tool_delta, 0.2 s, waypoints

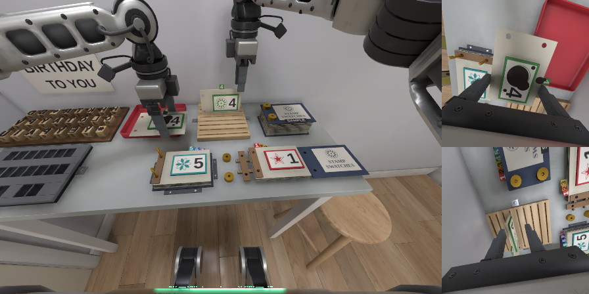R 58 212 447, 0 100 -1, 7 -1 -100, 40. L -143 253 322, 0 100 -1, -5 1 100, 99. Base. Head 0 49. Camera 343, 0 75 66, 100 0 0

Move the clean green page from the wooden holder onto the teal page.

R501486508501500500500 L525543499499500501496 B500500500 E499500
